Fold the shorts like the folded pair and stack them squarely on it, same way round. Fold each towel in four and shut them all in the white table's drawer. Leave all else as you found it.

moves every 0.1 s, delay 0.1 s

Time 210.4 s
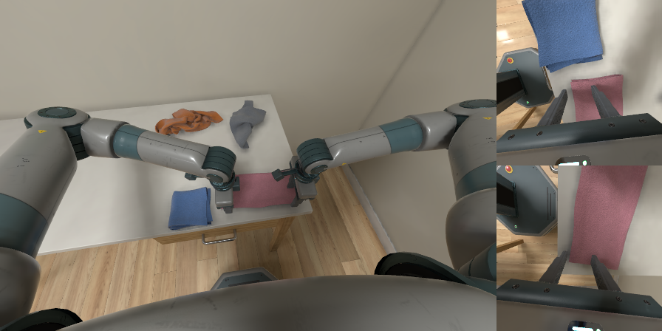C556 R543666324500600507491493599060e626580325 L486666318500600508491492599060e404582320 E492555

R501481487494500499500 L500482487494500500500
R501479492495500499500 L501481490494499499500
R504473502496500499500 L501484497496492499500
R508466513 L502488503497484499500
R512461523 L504491507499478500500
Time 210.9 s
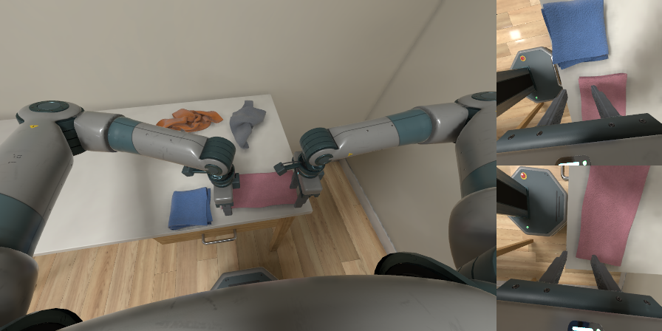C556 R545657323500600501491499600060e628574325 L487659315500600501484499599060e403579321 E492555

R513460528 L504493509500476500500
R512461530e510470496 L504494510500475500500
R509463532 L504495510500475500500e503501501
R504465535 L503496511500475500500
R499468538 L502496511500475500500
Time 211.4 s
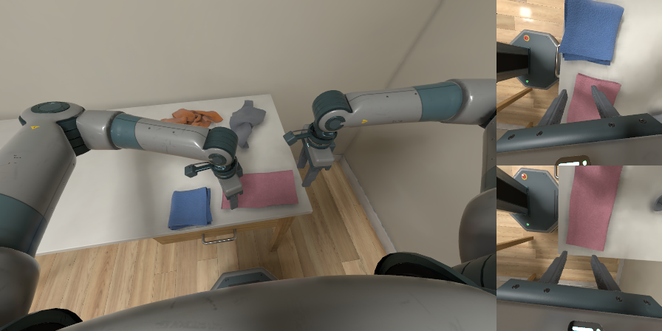C556 R549641336500600500491500600060e632562323 L488657320500600500451500587060e404580321 E492555

R495471541 L501498512500475500500
R492474542 L500499512500475500500
R490476544 L498500512501475500500
R489479544 L497501511501476500500
R488480545 L497503510501476500500
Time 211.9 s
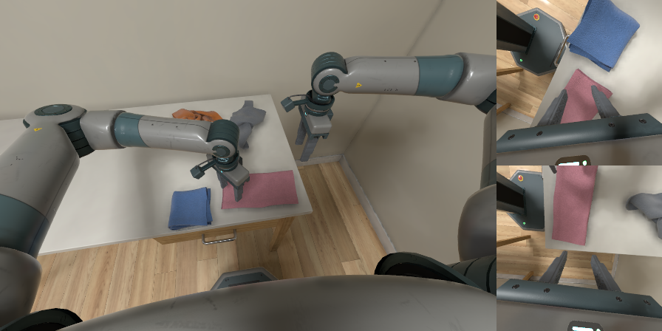C556 R547631353500600500491500600060e627556327 L489657325500600500423500564060e404582320 E492555

R488481545e477490516 L497505510500476500500
R488483546e475490517 L497507509500475500500
R488485547e475491516 L497508508500475500500
R488487547 L497509507500475500500
R488489547 L497509507501475500500
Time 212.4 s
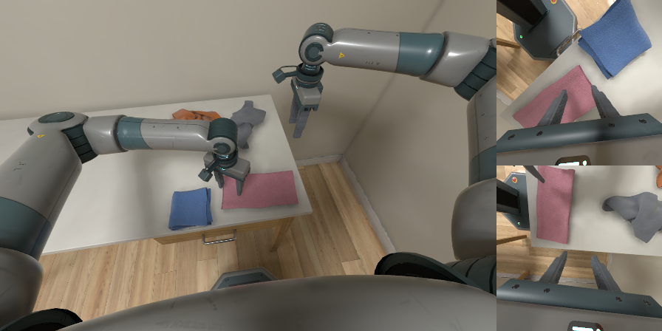C556 R542624373500600500491500600060e617552334 L488660329500600499406500534060e404586319 E492555

R488491548 L498509507501475500500e499509497
R488492548 L498510506501475500500
R488494548 L498511505500475500500
R489495545 L498510504500477500500
R491497532 L499506503500483499500
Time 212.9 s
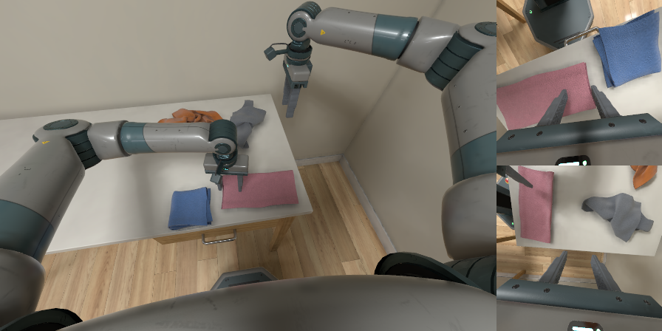C556 R537622393500600499491501600060e604552340 L487664332499600500400499499060e404590317 E492555

R495498517 L499503501
hold
hold
hold
hold
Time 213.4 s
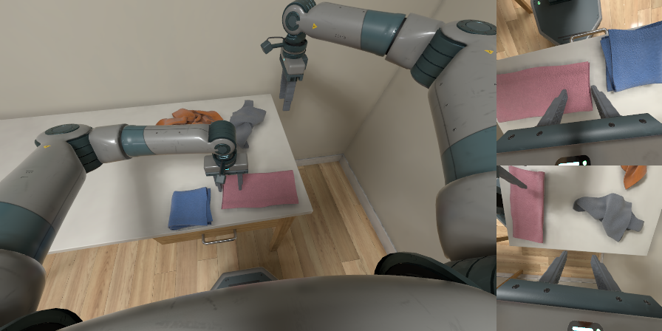C556 R536621397501600500491500600060e601552342 L487665332500600500400500490060e404591317 E492555

L500505500500500500485
L501510500
L501514500
L501513500
L501509499
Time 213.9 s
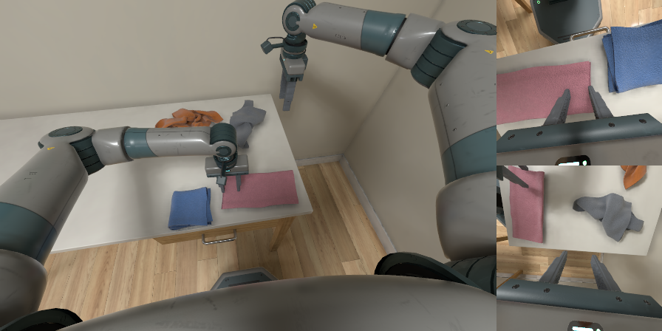C556 R536621397501600500491500600060e601552342 L487669333500600499400500490045e404593316 E492555

hold
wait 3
L499500499
L499502499
L499503499
L500504499
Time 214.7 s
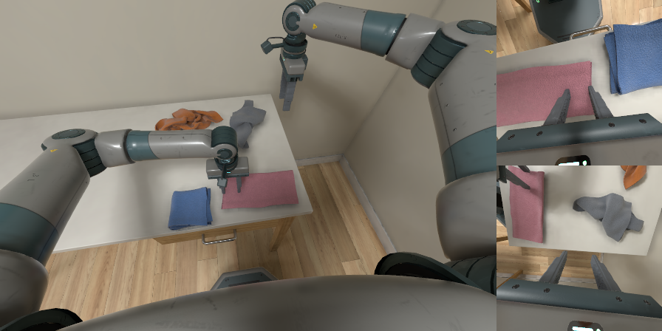C556 R536621397500600500491500600060e601552342 L487671333500600500400500491045e405595316 E492555

L500503499
L499503499
hold
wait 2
L499502499500500501490
L499502499500500501490
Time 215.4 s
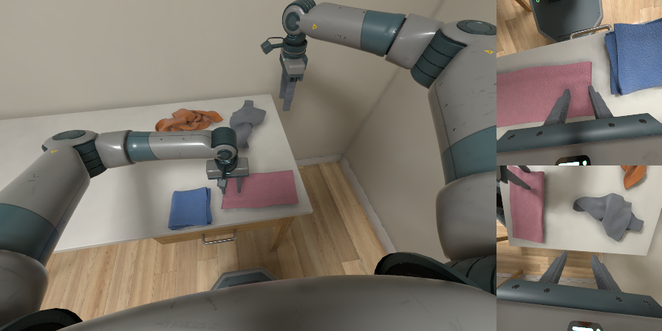C556 R536621398500600500491500600060e601552342 L487671333500600500400500491045e405595316 E492555

L499502499500500500490
L499502499500500500490
L499503499500500500490
R499499499 L499502499500500500490
L499502498500500500491
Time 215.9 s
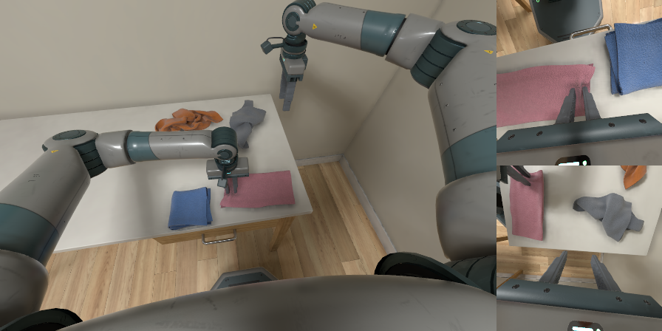C556 R536621398500600500491500600060e601552342 L488671333500600500400500491018e405595316 E492555

L499502498500500500491
L499503498500500501495
hold
L499502499
L499502499500500500500
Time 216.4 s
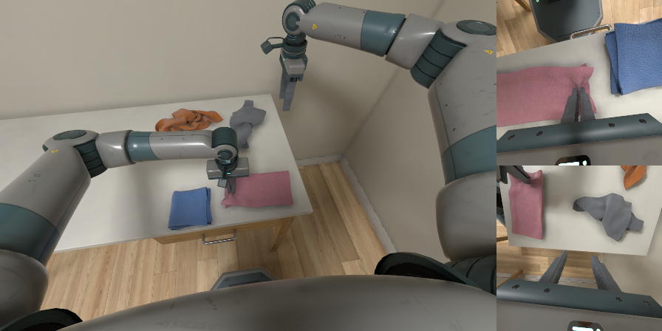C556 R536621398500600500491500600060e601552342 L488671333500600500400500491006e405595316 E492555

hold
hold
hold
hold
L499503498
hold
hold
L499502499
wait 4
L504495499
L509489499
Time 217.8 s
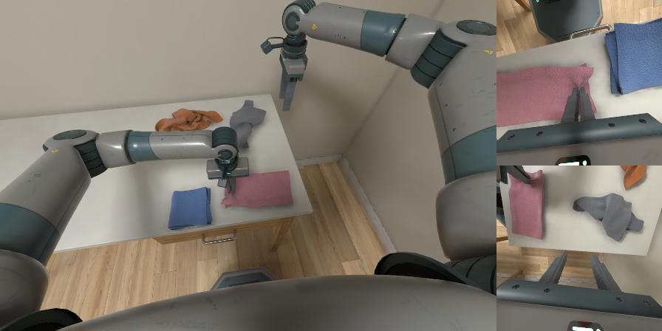C556 R536621398501600500491500600060e601552342 L488671333500600500400500491006e405595316 E492555

L513484500
L514481500
L515479500
L514480500
L510485500
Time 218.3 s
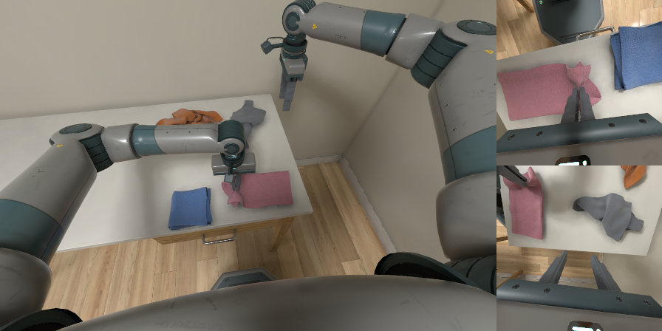C556 R536621397500600500491500600060e601552342 L494664333500600500400500491005e410592319 E492555

hold
hold
hold
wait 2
L492502498
L485504497
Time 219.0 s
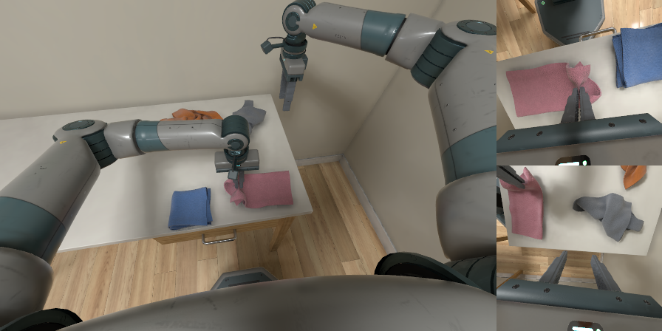C556 R536621397500600500491500600060e601552342 L495662333500600500400500491005e411591320 E492555

L480507497
L481509497
L484511497
L489512497
L493514498
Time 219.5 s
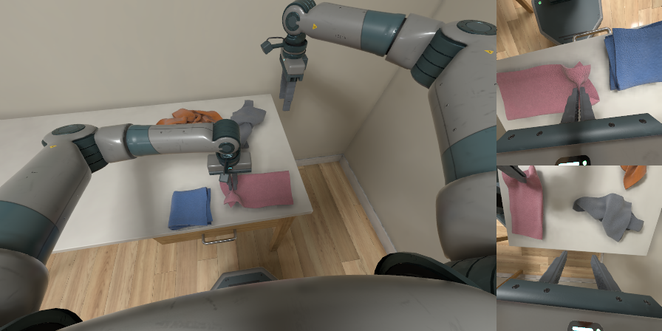C556 R536621397501600500491500600060e601552342 L488666333500600500400500491005e405593316 E492555

L497515499
L499511499
hold
hold
L499500499
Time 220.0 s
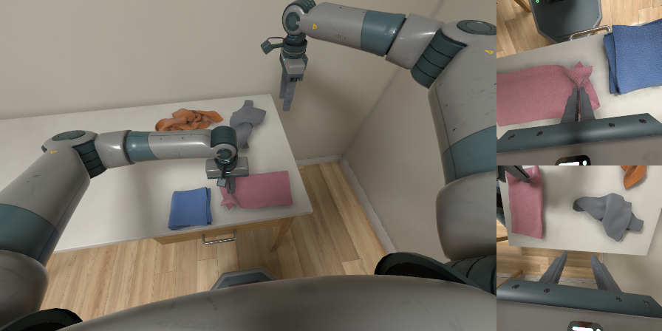C556 R536621397501600500491500600060e601552342 L487670332500600500400500491005e405595315 E492555

hold
hold
L499500499500500500540
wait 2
L500499499
hold
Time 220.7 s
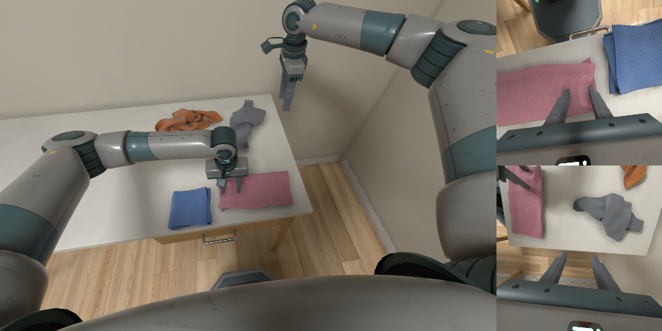C556 R536621397501600500491500600060e601552342 L487670332500600500400500491045e404595315 E492555

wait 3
L500494499501500498500
L500490499501500496500
L497488499501500494500
L493490498501500494500e480494493
L489493498501500494500
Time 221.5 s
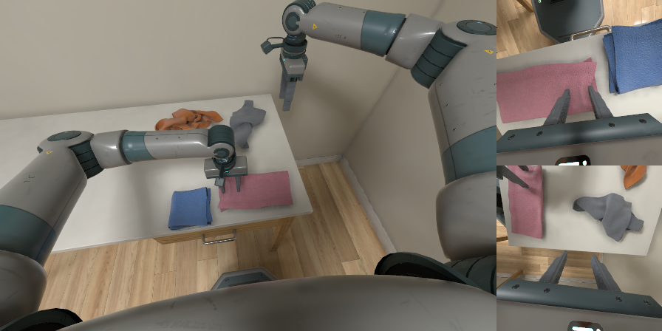C556 R536621397500600500491500600060e601552342 L487668332504600501401504491045e400594314 E492555

L488496497501500494500
L490498498
L494499498500500497500
hold
hold
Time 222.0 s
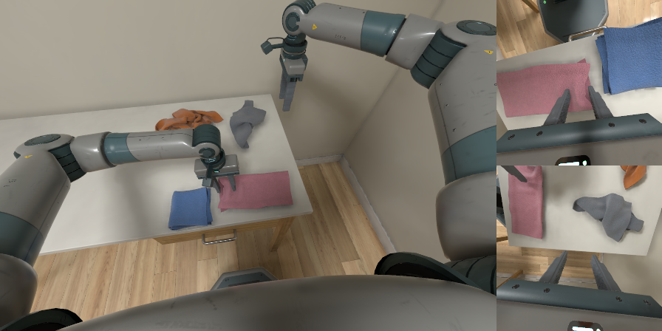C556 R536622397501600500491500600060e601552342 L483667332510599502401510491045e394594311 E492555

hold
hold
L500500499500500500525
hold
hold
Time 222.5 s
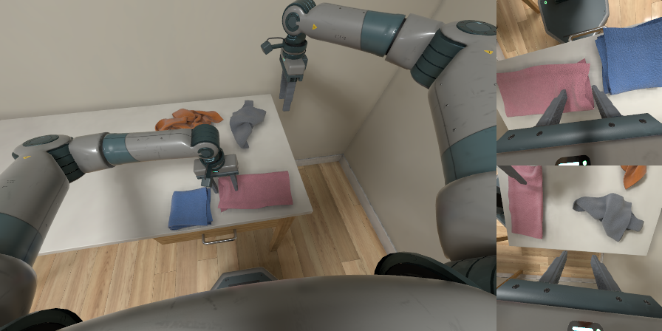C556 R536622397501600500491500600060e601552342 L483667332511599501401511491070e394594311 E492555

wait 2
L499503499
L499507499
L499510499
L500511499
hold
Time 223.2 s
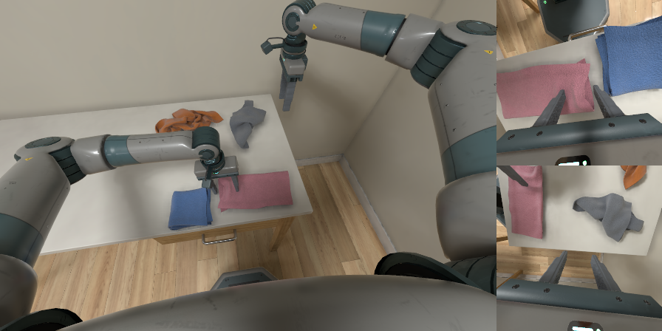C556 R536622397501600500491500600060e601552342 L483670332511599501401511491070e394596310 E492555

L500504499
hold
hold
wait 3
L500501499
hold
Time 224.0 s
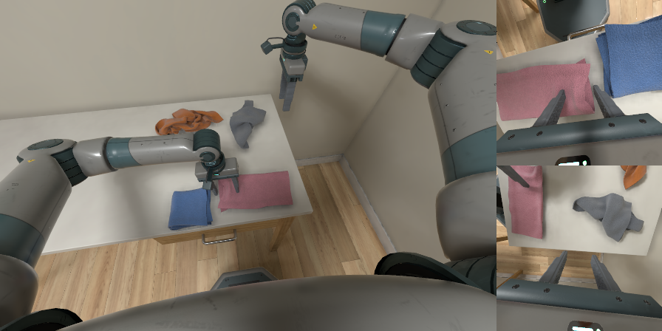C556 R536622397501600500491500600060e601552342 L483671332511599501401511491070e394596310 E492555

L500502499
L500502499
L500503499
hold
L500503499
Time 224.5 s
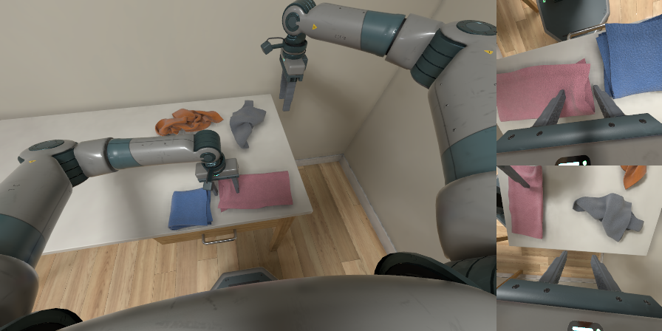C556 R536622398501600500491500600060e601552342 L483672332510599501401511491070e395597310 E492555

L500502499
hold
hold
L505501499500500498490
L509501500501500496490
L510501500501500496490
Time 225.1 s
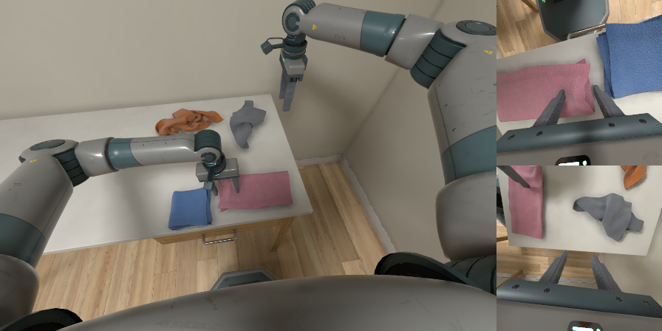C556 R536622398501600500491500600060e601552342 L484672332510599501401511491061e395597310 E492555

L507501500501500496490
hold
L502501499500500498497
hold
hold
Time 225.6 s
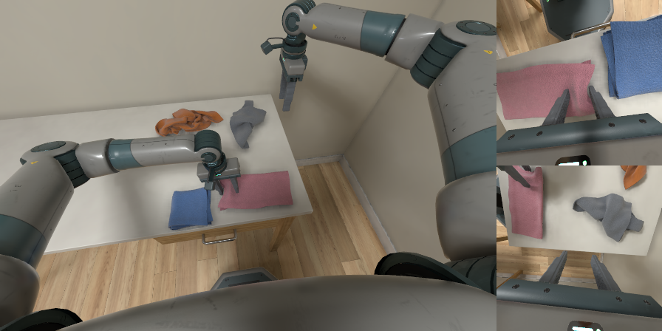C556 R536622398501600500491500600060e601552342 L486672333514599501401514491049e395598309 E492555

hold
hold
L506501499501500495490
L510501499501500492490
L509500499501500492490
L507501499501500494490
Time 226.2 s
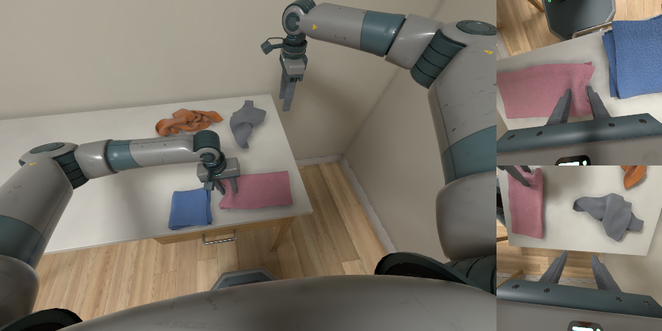C556 R536622398501600500491500600060e601552342 L487672333518598502402518491039e393599308 E492555

hold
hold
hold
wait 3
L508502500501500492490
L512502500501500487490
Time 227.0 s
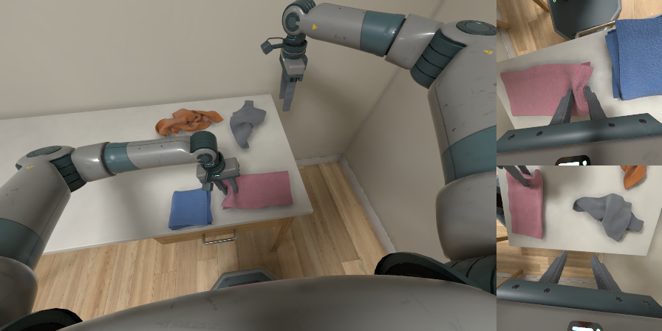C556 R536622398501600500491500600060e601552342 L488672332521598502403521491031e393600307 E492555

L510502500501500488490
L506502500501500492490
L505502500501500496492
L502502500501500498492
L501502499500500499494
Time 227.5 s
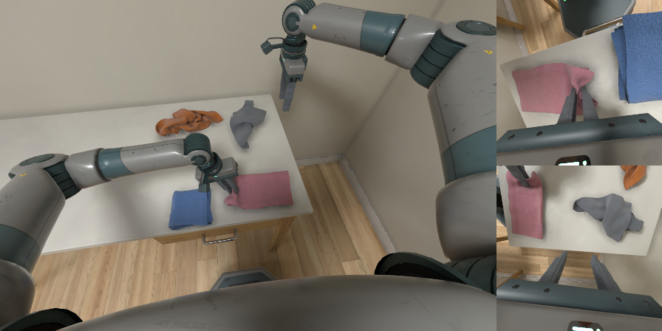C556 R536622398501600500491500600060e601552342 L491671333532595503406532491013e389602303 E492555

L500502499500500500494
L500502499500500500494
hold
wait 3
L505494499500500503500
L511486500500500506500
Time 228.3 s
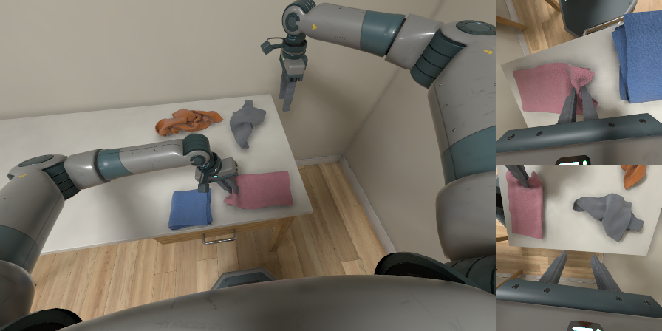C556 R536622398501600500491500600060e601552342 L491671333532595503406533492013e389602303 E492555

L517479500499500509500
L518475501499499510500
L518474501499499510500
L516476501499500509500
L511482500499500507500
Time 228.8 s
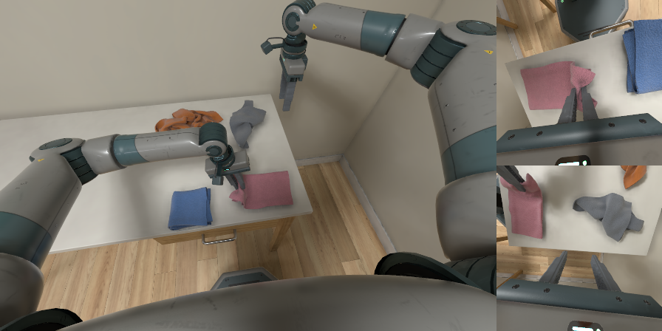C556 R536622397501600500491500600060e601552342 L498662333520598502403520491012e401596313 E492555

hold
hold
hold
hold
hold
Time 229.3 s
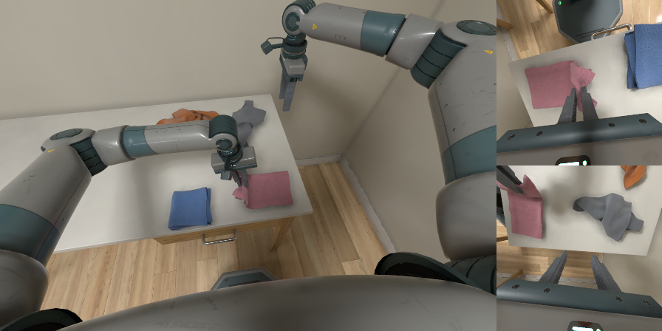C556 R536622397501600500491500600060e601552342 L499660333517599501402517491012e405594316 E492555

hold
L507491499500500502500e510492508
L513484500500500504500e521486514
L519479500500500506500
L521482500500500507500
L522487500500500507500
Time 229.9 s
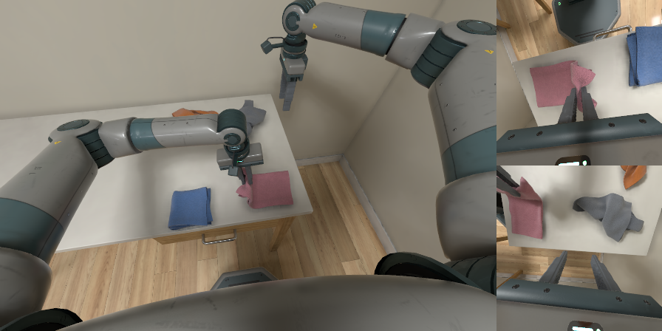C556 R536621397501600500491500600060e601552342 L504655334511599501401511490012e413589321 E492555

L522493500500500507500
L522500501500501507500
L523505501500501506500
L523510501500500506500
L523513501500500506500
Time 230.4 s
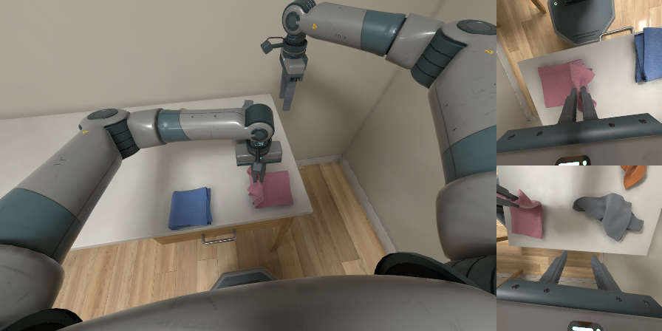C556 R536621397501600500491500600060e601552342 L514655335502600500400502491012e428587325 E492555

L522514501500500507500
L522514501500500507500
L521514500500500506500
L521516500500500506500
L520516500500500506500
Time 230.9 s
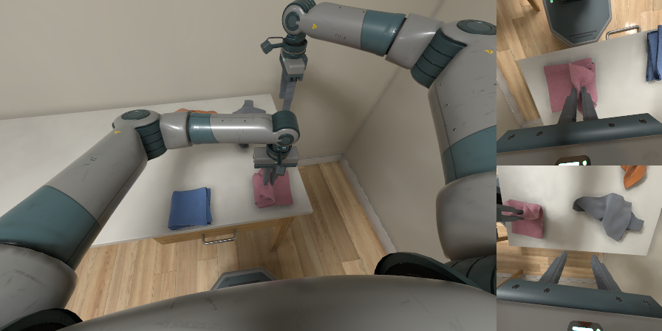C556 R536621397500600500491500600060e600552342 L523661335492600499401492491012e444589326 E492555

L519516500500500506500
L513511500
L506506500500500502500
hold
hold
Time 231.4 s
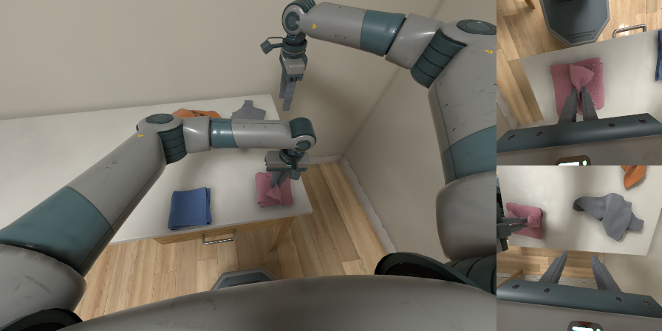C556 R536621397500600500491500600060e600552342 L528666336486599499401486491012e453591325 E492555

hold
hold
L498498498500500500540
L496497498500500500540
L496497498500500500540
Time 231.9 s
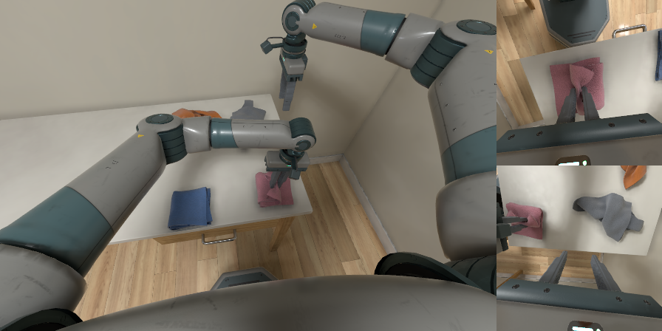C556 R536621397500600500491500600060e600552342 L528666336486599499401486491046e453591325 E492555

L497497499500500500539
hold
hold
hold
hold
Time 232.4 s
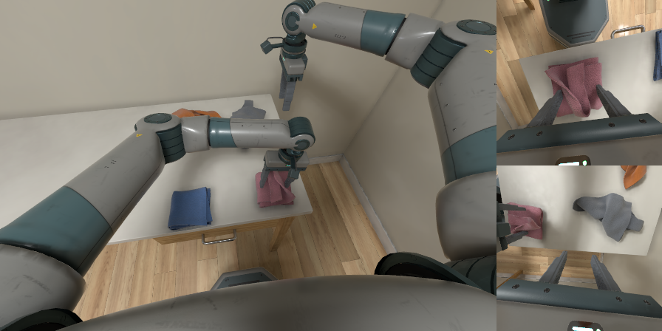C556 R536621397500600500491500600060e600552342 L527665336486599499401486491085e452590325 E492555

hold
hold
hold
hold
hold
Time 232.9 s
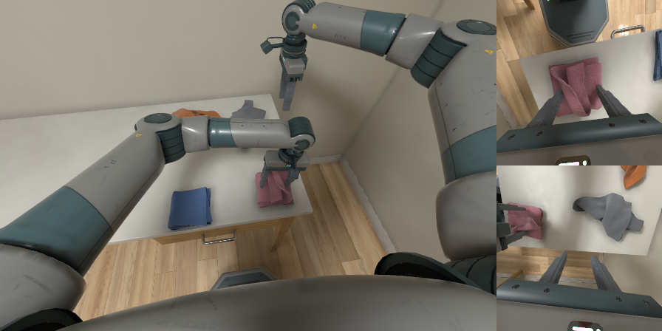C556 R536621397500600500491500600060e600552342 L527665336486599499401486491085e453590325 E492555

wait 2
L501501498501500497500
L504503498501500495500e494502500
L506504498501500493500
L508502499501500492500
L509500499501500492500
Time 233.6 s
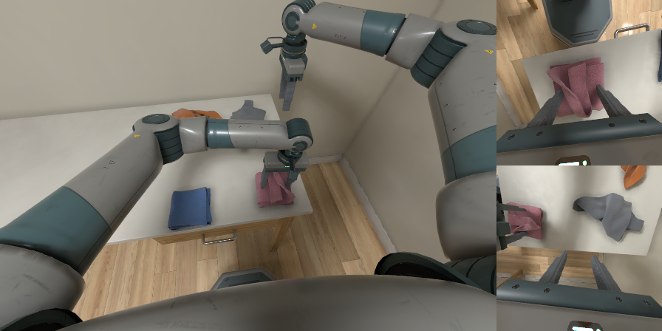C556 R536621397500600500491500600060e600551342 L529666336491600500401491491085e450591325 E492555

L511498499500501492500
L510497500
L510497500500500497500
L509495500
L508493500
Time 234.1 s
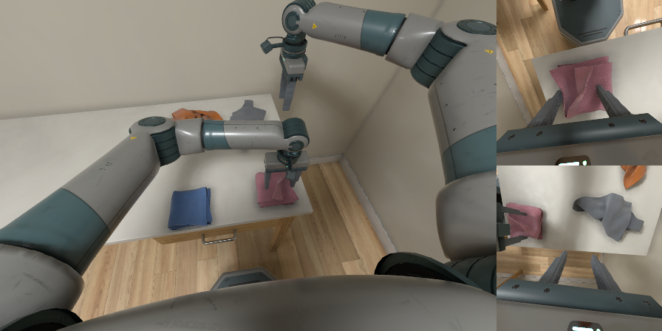C556 R536621397500600500491500600060e600551342 L533666336500600500400500491085e450593324 E492555

L508491500
L508491500
L508491500
L508492500
L508493500
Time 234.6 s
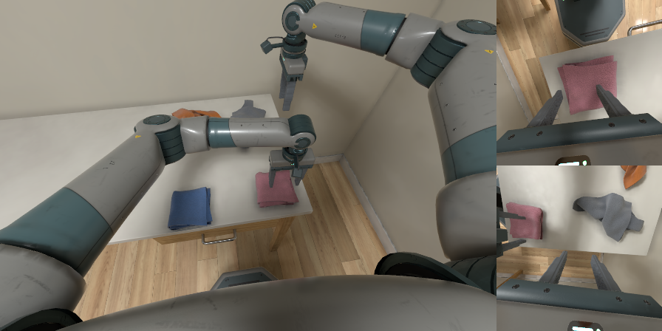C556 R536621397500600500491500600060e600551342 L537663336500600500400500491085e453591325 E492555

L509494499
L510495499
L510495499
L510496500
L510497500
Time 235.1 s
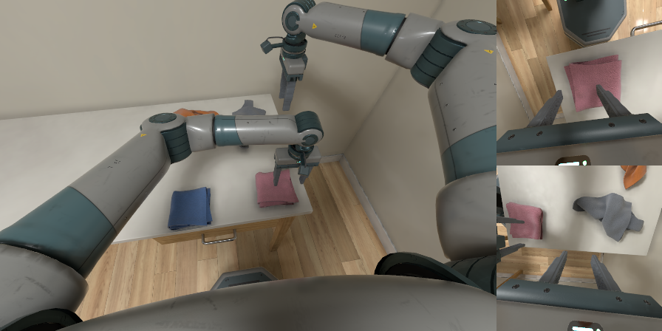C556 R536621397500600500491500600060e600551342 L541661337500600500400500491085e457590324 E492555

L511499500
L510500500
L510501500
L510502499
L510503499
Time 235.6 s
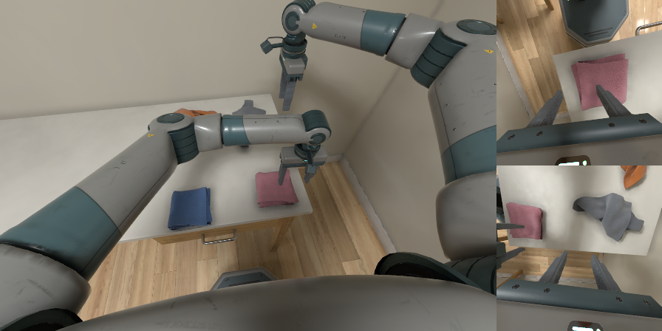C556 R536621397500600500491500600060e600551342 L545661337500600500400500491085e462590324 E492555

L509504500
L509505500
L509505500
L509505500
L508505500
